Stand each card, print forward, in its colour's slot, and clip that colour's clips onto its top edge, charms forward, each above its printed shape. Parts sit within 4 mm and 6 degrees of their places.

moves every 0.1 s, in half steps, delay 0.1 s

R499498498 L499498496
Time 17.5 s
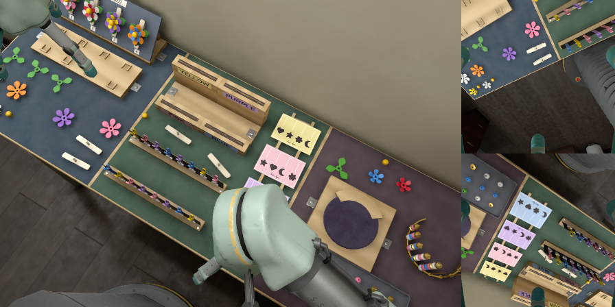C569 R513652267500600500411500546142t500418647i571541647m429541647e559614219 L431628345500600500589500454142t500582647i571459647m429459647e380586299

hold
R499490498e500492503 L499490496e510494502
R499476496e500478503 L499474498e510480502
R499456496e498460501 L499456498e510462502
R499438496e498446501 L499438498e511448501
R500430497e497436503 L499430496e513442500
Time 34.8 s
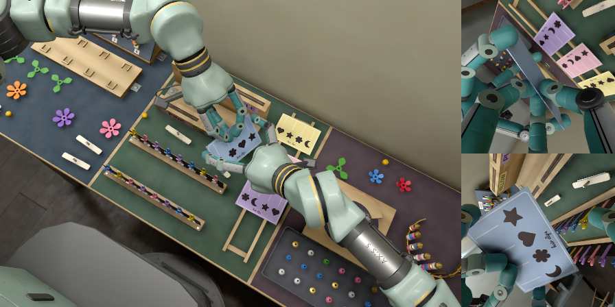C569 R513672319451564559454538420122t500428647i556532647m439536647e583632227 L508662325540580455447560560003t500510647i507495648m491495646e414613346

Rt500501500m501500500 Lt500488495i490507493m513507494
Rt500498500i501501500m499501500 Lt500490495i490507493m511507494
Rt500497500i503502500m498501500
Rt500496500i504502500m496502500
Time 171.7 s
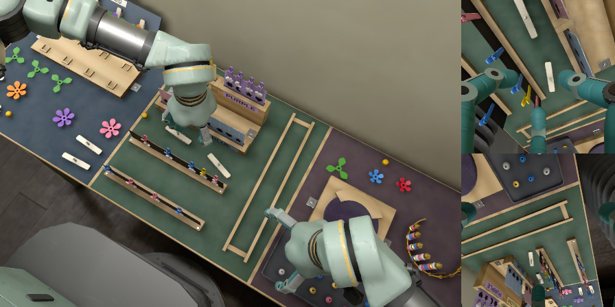C569 R539671271489598514402491485135t500424646i565537647m435538646e588621208 L489681336499600501550500587047t500532646i527484647m473485646e424600343

L509556400
L505570429
L501572460499500498500e531552493
L499560483
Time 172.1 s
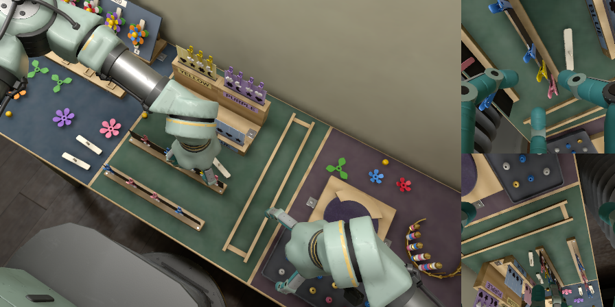C569 R539671271489598514402491485135t500424646i565537647m435538646e588621208 L492691316499600501550500587047t500532646i527484647m473485646e432606342

L498536494
hold
hold
L497498500
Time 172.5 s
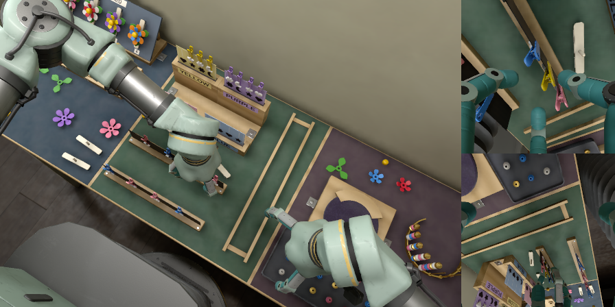C569 R539671271489598514402491485135t500424646i565537647m435538646e588621208 L492699313500600500550500587047t500532646i527484647m473485646e434611341

hold
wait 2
Lt500497500i496502500m503501500
L496498501t500496500i495503500m504502500
Lt500496500
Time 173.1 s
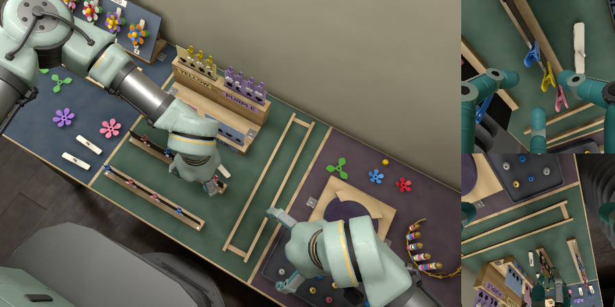C569 R539671271489598514402491485135t500424646i565537647m435538646e588621208 L492699314500600500550500587044t500530646i526485647m474485646e434611341

Lt500496501i495503500m504502501
Lt500496500i495503500m504502500
Lt500495500i495503500m504502500
Lt500499500i495503500m505503500
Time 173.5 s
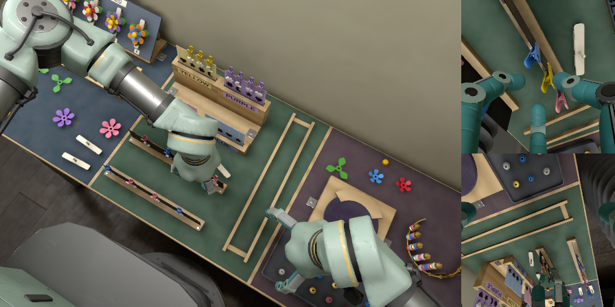C569 R539671271489598514402491485135t500424646i565537647m435538646e588621208 L492699314500600500550500587033t500526647i520488647m478487647e434611341

Li495503500
Li495503500m504502500
Li495503500m505503500
Li495503500m505503500
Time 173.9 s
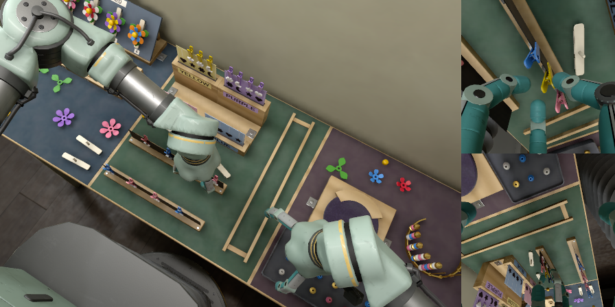C569 R539671271489598514402491485135t500424646i565537647m435538646e588621208 L492699314500600500550500587025t500526647i515491647m483490647e434611341

Li495503500m505503500
Li495503500m505503500
Li495503500m505503500
Li495503500m505503500
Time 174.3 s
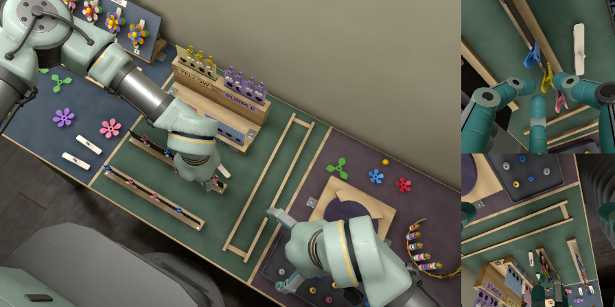C569 R539671271489598514402491485135t500424646i565537647m435538646e588621208 L492699314500600500550500587018t500526647i510494647m488493647e434611341

Li495503499m505503499
Lm505503499
Lt500496498i495503497m504502497
Lt500487495i485508490m514508491
Lt500478490i475514480m524513481
